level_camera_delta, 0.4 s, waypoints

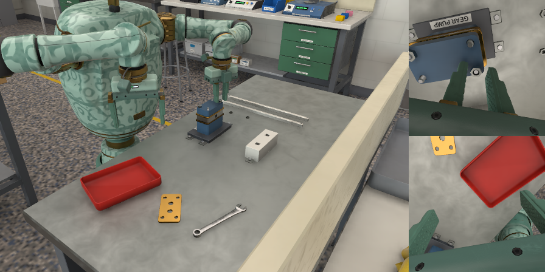R -173 415 772, 0 100 -1, -99 0 -16, 110. L 59 499 1104, 0 100 0, 87 0 49, 25. Base. Camera 629, 0 51 86, 100 0 0

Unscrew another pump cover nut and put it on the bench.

L500500500500611500500 B500500500
